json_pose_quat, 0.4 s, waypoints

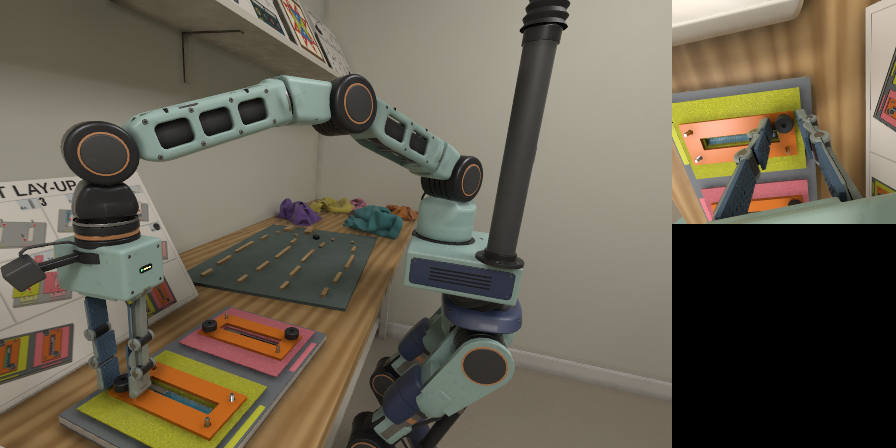R 406 569 50, 0 0 -100, 100 8 0, 36. Base. Camera 47 845 359, 29 -93 -24, -95 -31 6
{"arm": {"position": [0.406, 0.569, 0.050], "rotation": [0.002, -0.679, -0.734, 0.000], "gripper": 0.036}, "base": [0.000, 0.000, 0.000]}

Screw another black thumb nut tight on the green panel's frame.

{"arm": {"rotation": [0.002, -0.299, -0.954, 0.000]}}
